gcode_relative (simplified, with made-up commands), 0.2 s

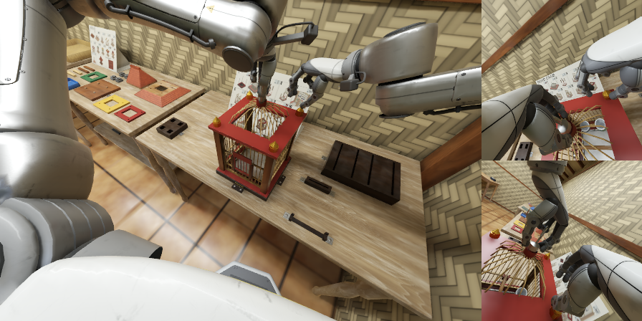R 617 -2 333, 22 26 -94, 61 72 34, 33, tips 14 26 134, 26 75 135, 7 75 135, -11 44 71. L 575 101 351, 0 -1 -100, -98 -17 0, 30, tips 15 -27 134, 26 -74 136, 6 -74 136, -11 -44 71. Base. Camera 129 23 584, 61 20 -77, 31 -95 0

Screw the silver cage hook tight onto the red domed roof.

T1 G91 G1 X-0.2 Y0.3 Z0.1 A0.0 B0.0 C0.0 S33.5
T2 G91 G1 X-0.4 Y0.4 Z0.0 A-0.1 B0.0 C0.4 S30.7
